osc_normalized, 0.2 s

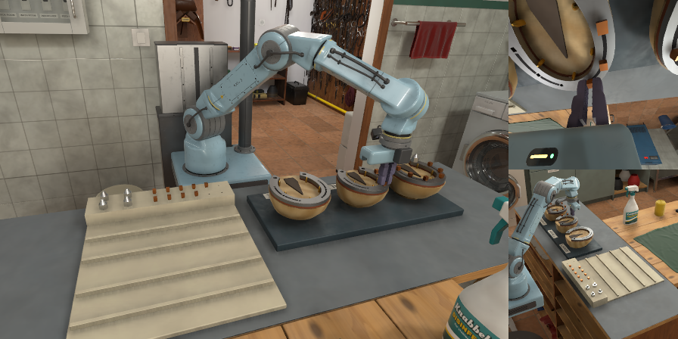R 572 354 117, 1 -1 -100, -2 100 -1, 8. Base. Camera 1159 -196 486, -85 30 -44, 31 95 3

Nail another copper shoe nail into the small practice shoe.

[0.000, 0.000, 0.000, 0.000, 0.000, 0.000, 1.00, 0.000, 0.000, 0.000]
